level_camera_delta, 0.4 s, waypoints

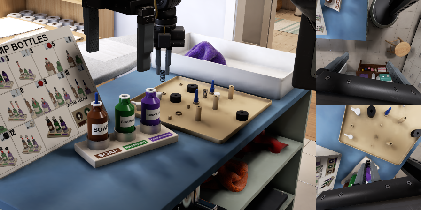R 26 478 1330, 0 100 0, 100 0 3, 13. L -57 245 751, 0 100 0, 71 0 -71, 110. Base. Camera 650, 1 40 91, 100 -3 0

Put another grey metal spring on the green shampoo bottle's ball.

R418464391500500500497 L500500500 B500500500
